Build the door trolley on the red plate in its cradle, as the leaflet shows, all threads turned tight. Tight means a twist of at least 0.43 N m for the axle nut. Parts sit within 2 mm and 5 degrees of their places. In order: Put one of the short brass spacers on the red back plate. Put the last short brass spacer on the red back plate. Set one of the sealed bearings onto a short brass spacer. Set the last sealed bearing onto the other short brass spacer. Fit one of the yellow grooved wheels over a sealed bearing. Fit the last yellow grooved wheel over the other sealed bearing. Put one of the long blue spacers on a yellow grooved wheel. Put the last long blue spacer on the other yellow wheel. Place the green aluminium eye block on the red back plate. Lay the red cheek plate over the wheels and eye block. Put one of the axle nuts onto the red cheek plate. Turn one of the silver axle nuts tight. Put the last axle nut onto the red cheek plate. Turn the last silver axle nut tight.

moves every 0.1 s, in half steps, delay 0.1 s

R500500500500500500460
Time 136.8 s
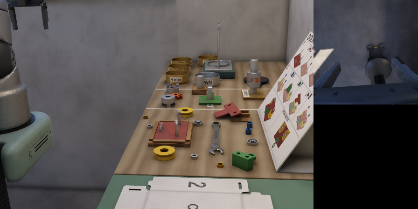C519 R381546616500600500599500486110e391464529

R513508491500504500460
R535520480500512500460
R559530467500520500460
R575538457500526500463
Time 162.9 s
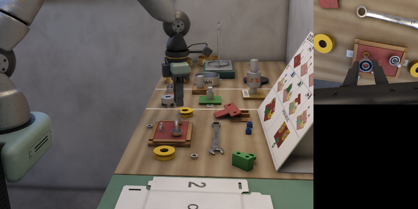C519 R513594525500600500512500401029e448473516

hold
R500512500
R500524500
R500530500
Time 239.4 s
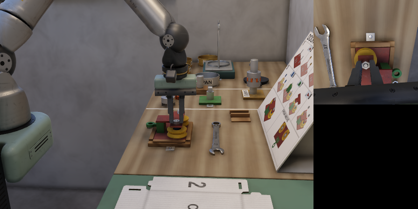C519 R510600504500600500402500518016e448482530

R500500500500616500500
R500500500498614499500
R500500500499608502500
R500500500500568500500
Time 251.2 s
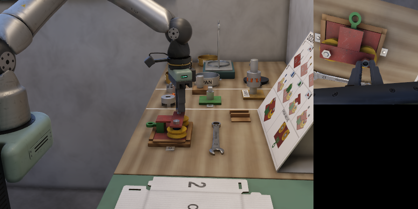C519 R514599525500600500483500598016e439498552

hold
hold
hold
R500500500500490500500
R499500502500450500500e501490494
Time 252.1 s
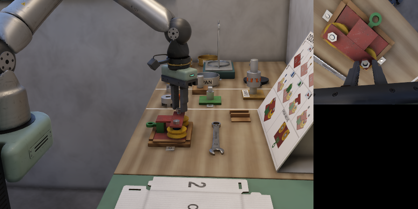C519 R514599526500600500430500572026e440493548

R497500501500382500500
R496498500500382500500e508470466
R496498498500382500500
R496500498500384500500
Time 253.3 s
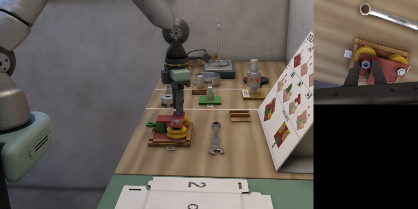C519 R513599525500600500532500405026e449476521

R503500499500384500500e513494469
R503500499500382500500
R502500501500382500500
R502498501500382500500
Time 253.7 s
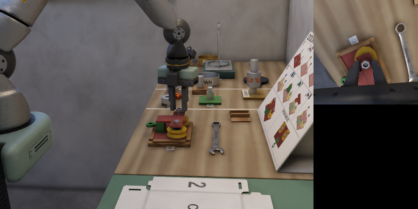C519 R513599525500600500594500466026e452474513

R500500500500382500500
R500500500500384500500
R500500500500384500500
R499500502500382500500
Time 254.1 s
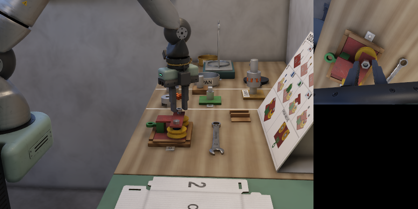C519 R513599525500600500585500552026e456473504

R499500502500382500500
R500500500500384500500
R500500500500392500474
R500500500500432500500
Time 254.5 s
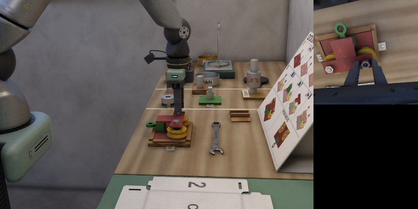C519 R513599525500600500513500599026e459474496

R500500500500476500500
hold
R500500500500510500500
R498500499500552500500
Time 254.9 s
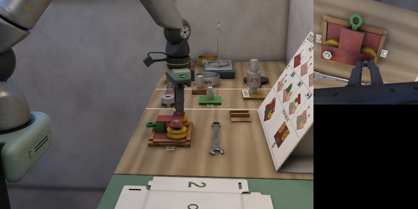C519 R513599525500600500482500598016e460474493

R498502499500594500500
R498502499500614500500
R499502502500618500500e482498545
R499502502500618500500
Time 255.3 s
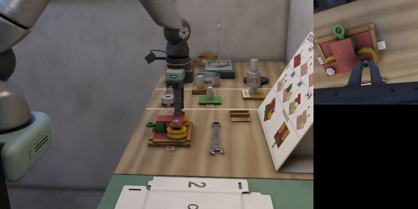C519 R513599525500600500541500591016e458474498

R499502502500616500500
R499502502500616500500
R499502502500618500500
R499502502500618500500
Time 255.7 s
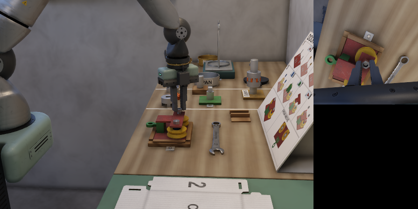C519 R513599525500600500597500526016e454474507

R501502503500618500500
R501502503500618500500
R502502501500618500500
R502502501500618500500
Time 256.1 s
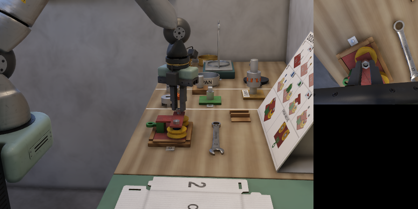C519 R513599525500600500580500440016e451475515

R502502501500618500500e483514547
R502502501500618500500
R502502501500616500500
R502502501500616500500
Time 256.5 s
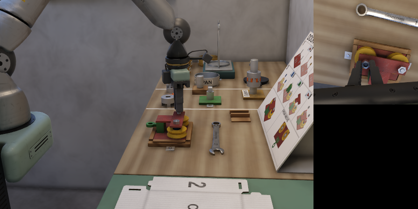C519 R513599525500600500503500400016e448478525

R503502499500618500500
R503502499500618500500
R501502498498618499500
R500502500498618499500
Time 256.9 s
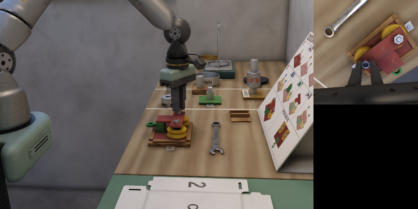C519 R513599525500600500424500435016e445482533

R500502500500618500500
R501502498500618500500e485534544
R499502497500618500500
R498502499500618500500
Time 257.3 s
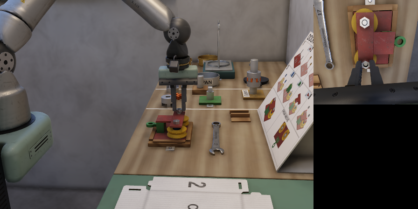C519 R513599525500600500402500519016e441488543

R498502499499618502500
R498502499499618502500
R498502499499610502500e490538533
R498502499499568502500
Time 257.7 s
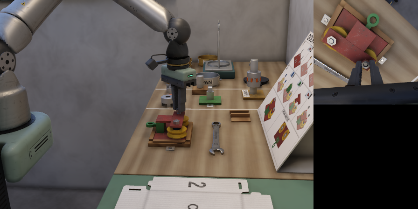C519 R513599525500600500454500589016e439495550

hold
R498500499500502500500
hold
R500500500500500500510
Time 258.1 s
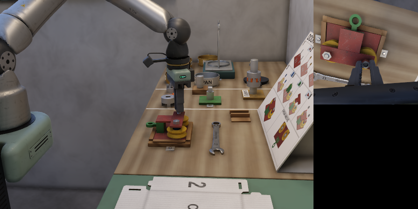C519 R513599525500600500482500598016e438498553

hold
hold
hold
R500500500500492500500
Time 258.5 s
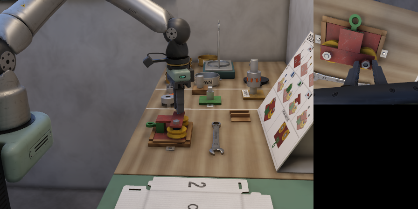C519 R513599525500600500483500598026e438498553

R500500500500450500500
R500500500500406500500
R498500499500386500500
R500500500500382500500e511470470
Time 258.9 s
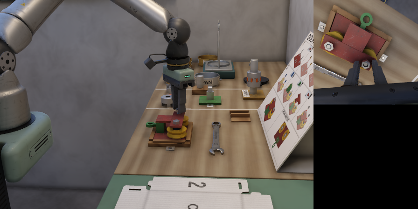C519 R513599525500600500448500586026e439495550

R500500500500382500500
R500500500500382500500
R500500500500382500500
R500500500500382500500
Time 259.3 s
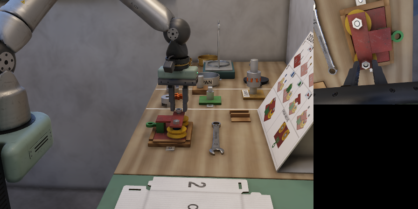C519 R513599525500600500401500513026e442488542

R500500500500382500500
R500500500500382500500
R500500500500382500500
R500498500500382500500
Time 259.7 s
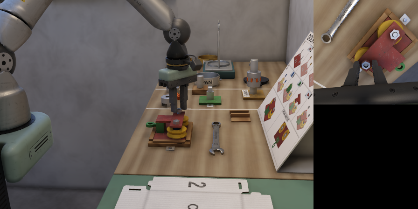C519 R513599525500600500428500430026e445482533

R500500500500382500500e513484466
R500500500500384500500
R500500500500384500500
R501498498500382500500
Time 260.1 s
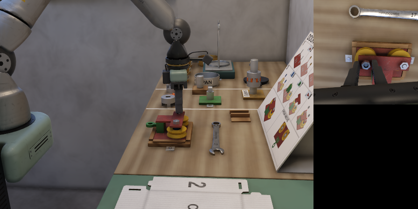C519 R513599525500600500510500400026e448478525

R500500500500382500500
R499500502500382500500
R500500500500382500500
R500500500500384500500
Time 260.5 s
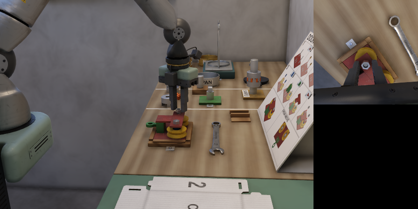C519 R513599525500600500584500446026e451475515

R500500500500384500500
R500500500500384500500
R500500500500382500500
R500500500500382500500
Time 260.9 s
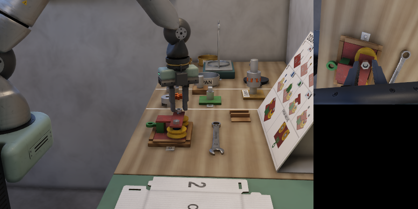C519 R513599525500600500595500531026e455474507

R500500500500382500500
R500500500500382500500
R501500498500384500500e513502469
R498502499500392500474
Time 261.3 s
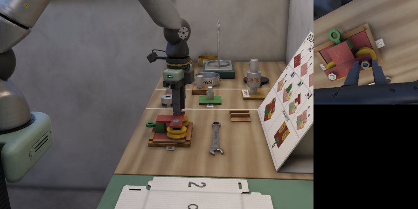C519 R513599525500600500534500594026e458474498

R500502500500432500500
R500500500
hold
R500500500500510500500
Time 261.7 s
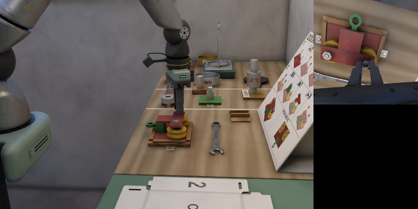C519 R513599525500600500482500598016e460474494

R500500500500550500500
R500500500500594500500
R500500500500614500500
R500500500500618500500
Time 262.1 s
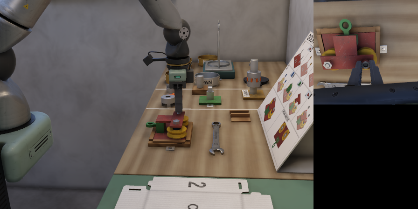C519 R513599525500600500519500598016e459474497

R500500500500618500500
R500500500500616500500
R500500500500618500500
R502500501500618500500
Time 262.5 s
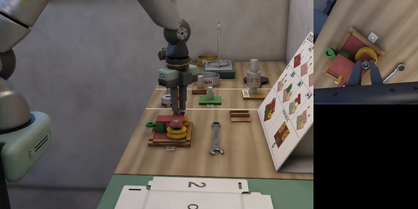C519 R513599525500600500589500546016e456474505

R502500501500616500500e482506545
R502500501501618498500
R500500500500618500500
R500500500500616500500
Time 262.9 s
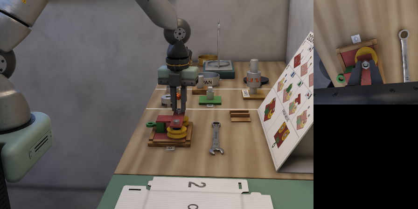C519 R513599525500600500591500459016e452475514

R502500501498618499500
R500500500500618500500
R500500500500616500500
R500500500500618500500
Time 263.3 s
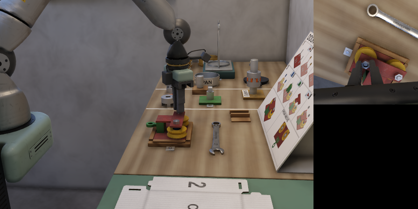C519 R513599525500600500525500403016e449477523

R500500500500618500500
R500500500500618500500
R500500500500616500500
R500500500500618500500e483528547
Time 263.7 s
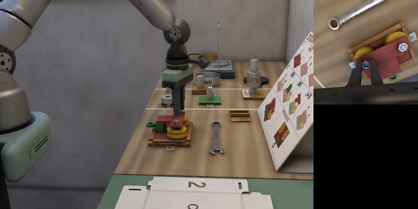C519 R513599525500600500440500420016e445481531

R500500500500618500500
R500500500500616500500
R501500498500618500500
R501500498500618500500
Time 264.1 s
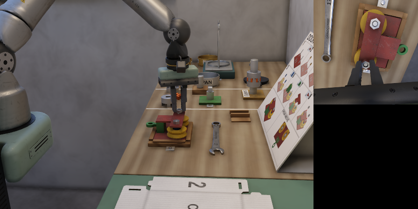C519 R513599525500600500400500497016e442487541

R498500499499618502500
R498500499499618502500
R498500499500618500500e487540538
R500500500500610500500
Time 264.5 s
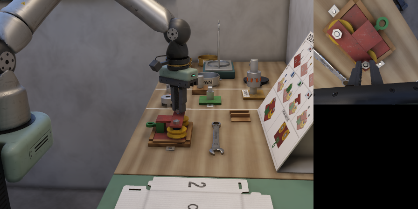C519 R513599525500600500435500576016e440494549

R500500500499568502500
hold
hold
R500500500498500499500
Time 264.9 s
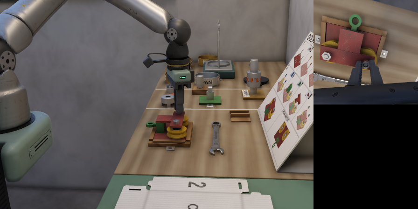C519 R513599525500600500482500598016e438499553

hold
R500500500500500500500
R500500500500500500510
hold
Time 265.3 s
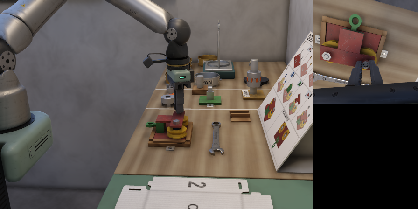C519 R513599525500600500482500598016e438499553

hold
hold
R500500500500492500500
R500500500500450500500
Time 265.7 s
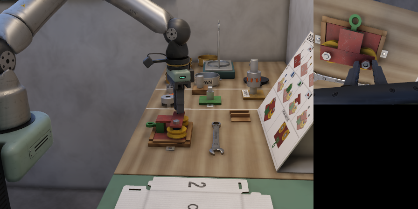C519 R513599525500600500482500598026e438499553

R500500500500406500500
R500500500500386500500
R500500500500382500500e512468468
R500500500500382500500
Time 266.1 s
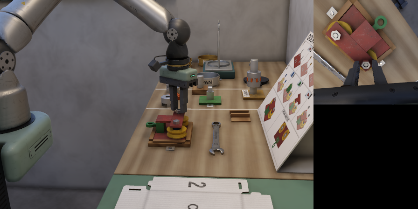C519 R513600525500600500423500564026e440493548

R498500499500382500500
R500498500500382500500
R500498500500382500500
R500500500500382500500
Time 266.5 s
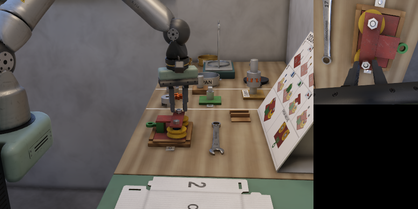C519 R513599525500600500402500479026e442486540

R501500498499382502500e514480464
R500500500499384502500
R500500500500384500500
R500498500500382500500
